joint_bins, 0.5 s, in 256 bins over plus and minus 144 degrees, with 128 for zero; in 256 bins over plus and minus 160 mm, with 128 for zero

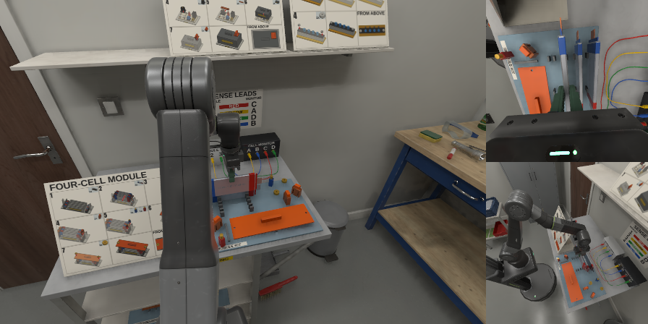R joints 19 41 76 0 63 -101, 551 -241 157, 0 0 -100, 99 -15 0, 10. Torso joints 523. Base. Camera -87 -34 711, 75 -30 -58, -37 -93 0

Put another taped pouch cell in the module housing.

119 128 120 128 136 137 0 128 128 128 128
